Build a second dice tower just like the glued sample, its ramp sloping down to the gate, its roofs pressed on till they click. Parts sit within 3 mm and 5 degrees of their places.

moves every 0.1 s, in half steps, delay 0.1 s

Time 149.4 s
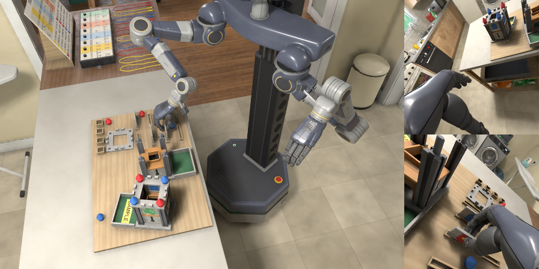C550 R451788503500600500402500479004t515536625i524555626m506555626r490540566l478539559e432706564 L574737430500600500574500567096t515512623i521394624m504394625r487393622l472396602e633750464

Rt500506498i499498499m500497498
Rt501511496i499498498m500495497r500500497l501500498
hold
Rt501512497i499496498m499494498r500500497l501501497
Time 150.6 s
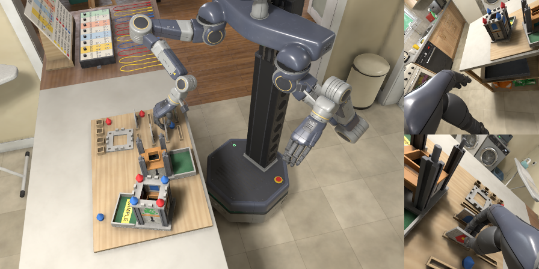C550 R451782503500600500402500479002t515537625i524554626m506554626r490541558l479540553e433701566 L574737430500600500574500567096t515512623i521394624m504394625r487393622l472396602e633750464

R501410496500500498500e509450524
R500404490501500496500r500501499l500501499e507466523
R499402480501500494500e502490512
R496404471503500492500e500498498
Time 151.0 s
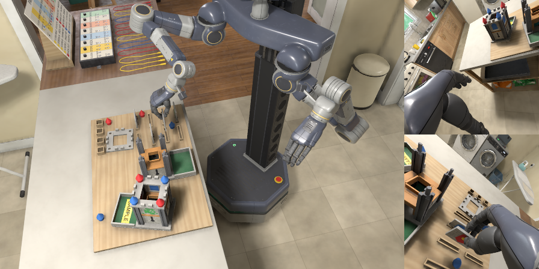C550 R451758500503600501402503479002t515537625i524554626m506554626r490542556l478541551e434694570 L574737430500600500574500567096t515512623i521394624m504394625r487393622l472396602e633750464

R496412457503500490500e501502478
R498420445504500486500
R498432431505500482500e516480448
R496446419507500481500e522478435
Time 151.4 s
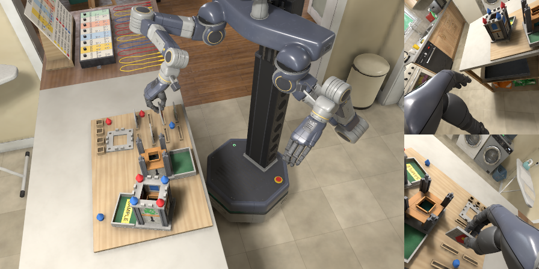C550 R451743488513599504403513479002t515537625i524554626m506554626r490542556l478541551e436692562 L574737430500600500574500567096t515512623i521394624m504394625r487393622l472396602e633750464

R495460410507500481500e526492423
R496474406505500479500e529506415
R495488410505500479500e533514418
R494500422505502482500e536514422
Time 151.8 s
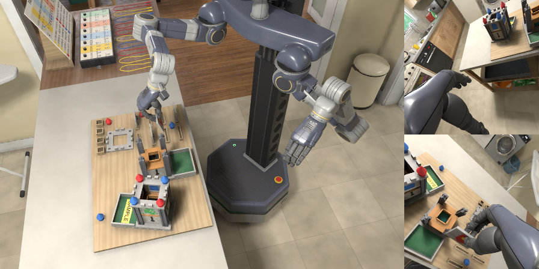C550 R451737468529595510407531480002t515537625i524554626m506554626r490542556l478541551e443692544 L574737430500600500574500567096t515512623i521394624m504394625r487393622l472396602e633750464

R494516443502502488500
R497528465501500492500
R498526486501500496500
R499518496
